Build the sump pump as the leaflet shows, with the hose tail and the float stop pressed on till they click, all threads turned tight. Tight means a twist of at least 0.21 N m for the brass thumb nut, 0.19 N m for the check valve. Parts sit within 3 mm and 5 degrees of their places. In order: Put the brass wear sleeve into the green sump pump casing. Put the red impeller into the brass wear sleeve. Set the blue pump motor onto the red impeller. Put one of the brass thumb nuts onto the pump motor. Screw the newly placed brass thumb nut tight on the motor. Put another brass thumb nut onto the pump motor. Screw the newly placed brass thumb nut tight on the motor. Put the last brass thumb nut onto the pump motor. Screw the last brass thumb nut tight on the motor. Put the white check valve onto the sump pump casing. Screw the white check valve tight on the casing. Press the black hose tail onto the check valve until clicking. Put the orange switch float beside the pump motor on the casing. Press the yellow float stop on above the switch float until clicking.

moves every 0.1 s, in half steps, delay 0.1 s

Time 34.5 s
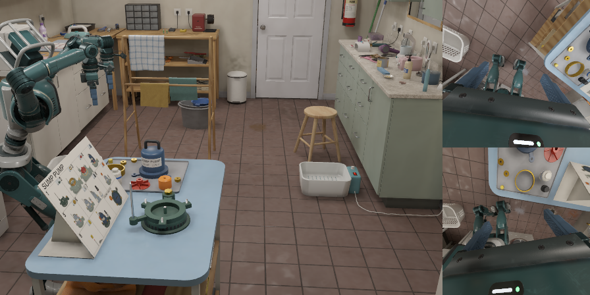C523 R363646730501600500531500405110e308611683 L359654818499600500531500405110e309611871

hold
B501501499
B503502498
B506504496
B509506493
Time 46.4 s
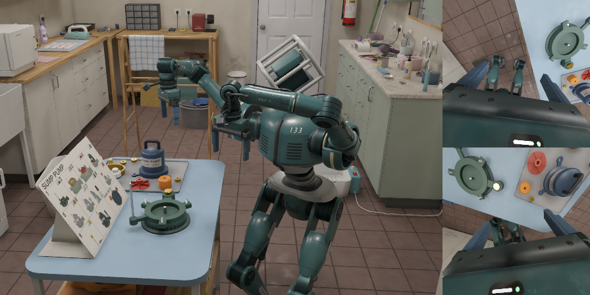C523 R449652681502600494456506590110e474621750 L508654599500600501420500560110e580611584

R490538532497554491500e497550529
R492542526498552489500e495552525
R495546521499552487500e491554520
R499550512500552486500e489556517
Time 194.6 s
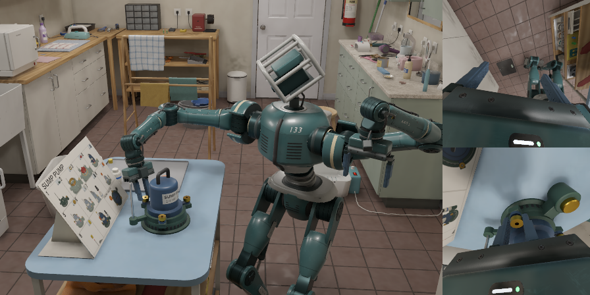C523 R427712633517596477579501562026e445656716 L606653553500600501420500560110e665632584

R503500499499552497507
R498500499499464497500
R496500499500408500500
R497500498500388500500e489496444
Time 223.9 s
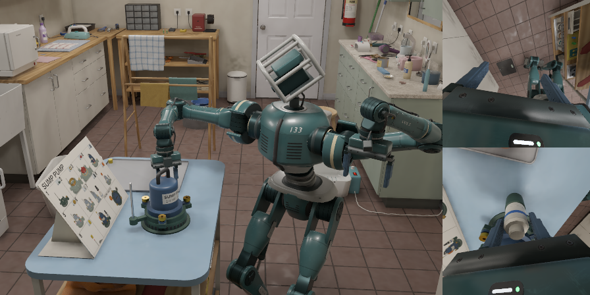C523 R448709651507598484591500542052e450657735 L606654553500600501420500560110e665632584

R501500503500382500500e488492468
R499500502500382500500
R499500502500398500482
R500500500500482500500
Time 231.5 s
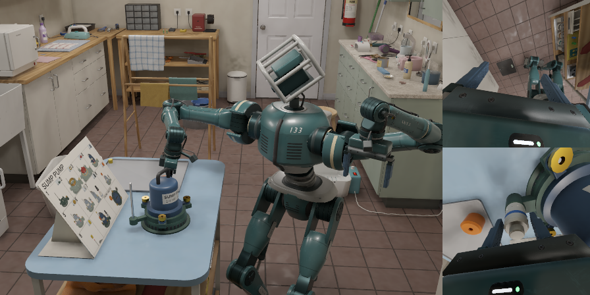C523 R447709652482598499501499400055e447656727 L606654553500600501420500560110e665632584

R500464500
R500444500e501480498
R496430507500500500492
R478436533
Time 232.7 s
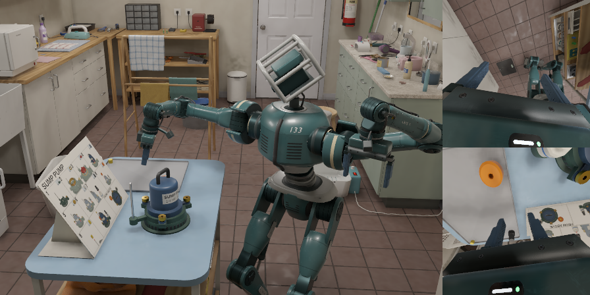C523 R420694676479598499500499400047e456659745 L606654553500600501420500560110e665632584

R406524542501502506500
R403526536501500506500
R402526530501500506500
R401530525499500504500
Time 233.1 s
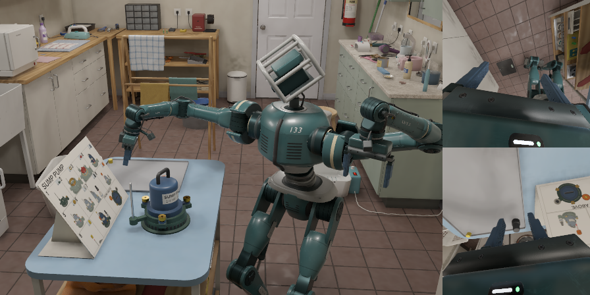C523 R399699686476597500499499400047e456659745 L606654553500600501420500560110e665632584

R403530519499502504500
R414530512499502504500e477490455
R431528506499500504500e480490458
R451524501e485494465
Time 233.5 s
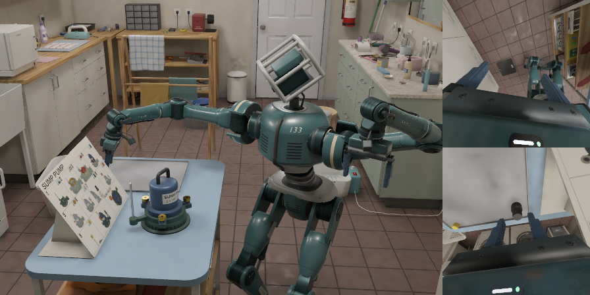C523 R378706691474597500498499400047e451658737 L605653553500600501420500560110e665632584

R472522498501500503500
R488512497
hold
hold
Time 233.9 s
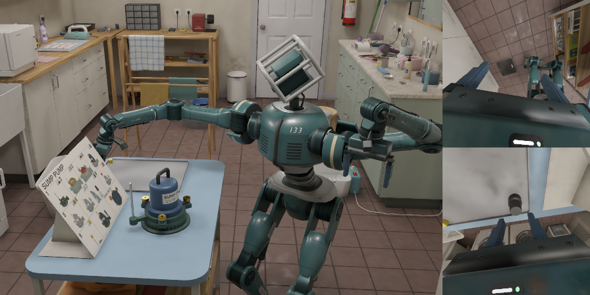C523 R371710691473596500498500400047e449657732 L606654553500600501420500560110e665632584

hold
R500510500
R501522498500498500500
R501532498
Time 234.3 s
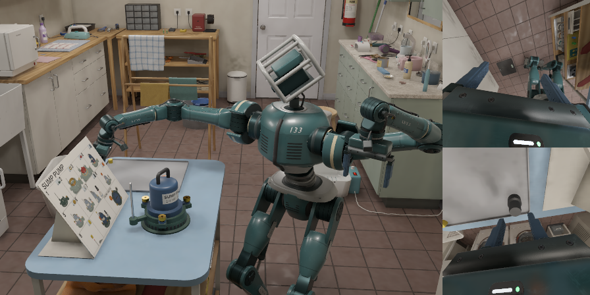C523 R371712691472596500499500400047e449657732 L606654553500600501420500560110e665632584

R500536500
R500534500
R500530500
R501522498
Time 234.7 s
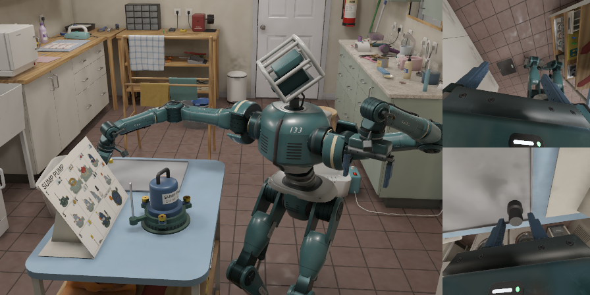C523 R371719691472596500499500400047e449659732 L606654553500600501420500560110e665632584

R500516500
R500508500
hold
hold
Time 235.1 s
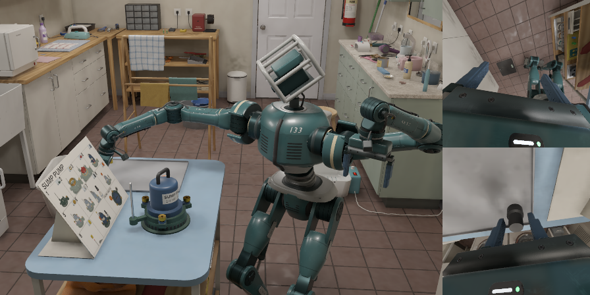C523 R371722691472596500499500400047e449659731 L606654553500600501420500560110e665632584

R500500500500500500460
R500500500500500500460
R500500500500500500460
R500500500500500500462
hold
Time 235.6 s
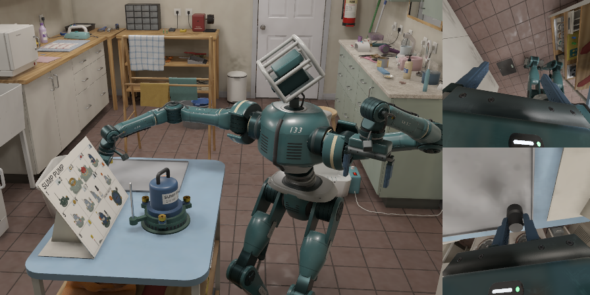C523 R371722691472596500499500400025e449659731 L606654553500600501420500560110e665632584

hold
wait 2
R504486501
R513470499
R538460497
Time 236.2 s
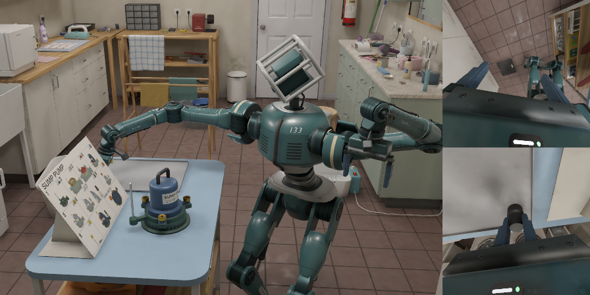C523 R371721691472596500499500400024e449659732 L605654553500600501420500560110e665632584

R562458494
R581458487
R593458481501500498500
R597458474
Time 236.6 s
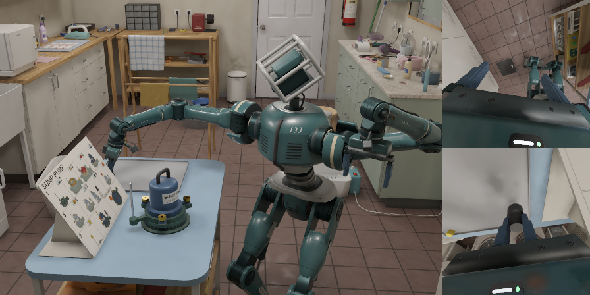C523 R384712689472596500499499400024e454659741 L606654553500600501420500560110e665632584

R596460469
R597460464
R595462460
R592464454
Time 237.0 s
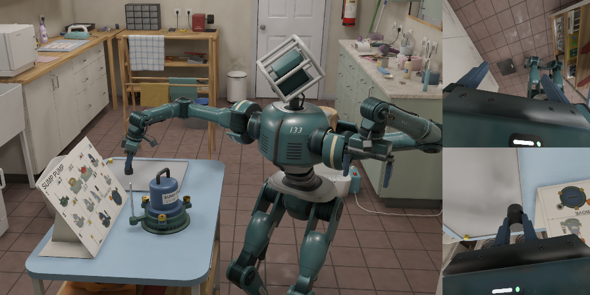C523 R405703683472596500499500400024e458660748 L606654553500600501420500560110e665632584

R591464448501498498500
R587464443
R585466439
R581470434e471474446
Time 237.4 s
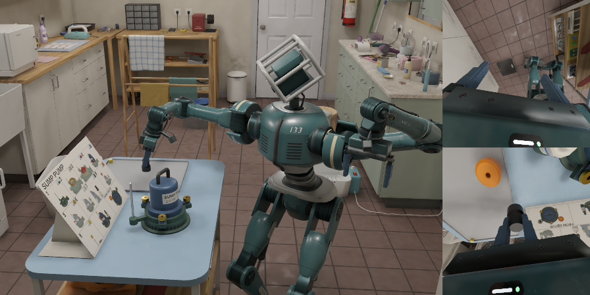C523 R425694673472596500500500400024e456659744 L606654553500600501420500560110e665632584

R576472431e469466438
R565480433e472468435
R550490440e477474438
R532502456500500500500
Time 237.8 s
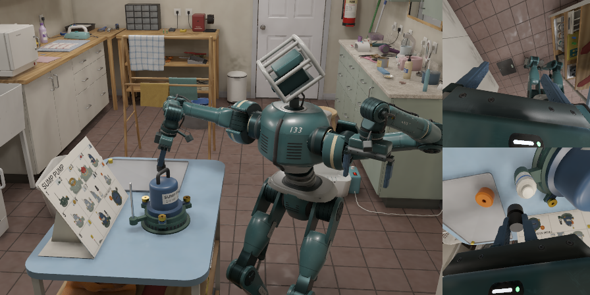C523 R441689659472596500500500400024e449652731 L606654553500600501420500560110e665632584

R516512472
R507510486
hold
hold
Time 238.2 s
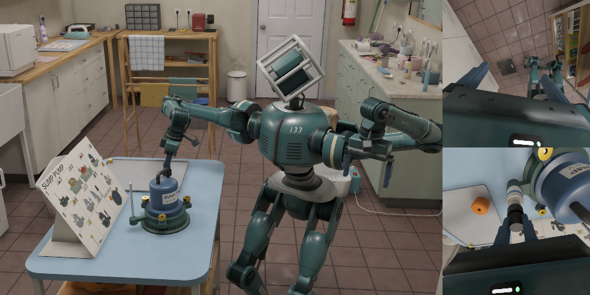C523 R446690652472596501500501400024e447650724 L606654553500600501420500560110e665632584

hold
R500502500
R503506499
R503508499
R500508500
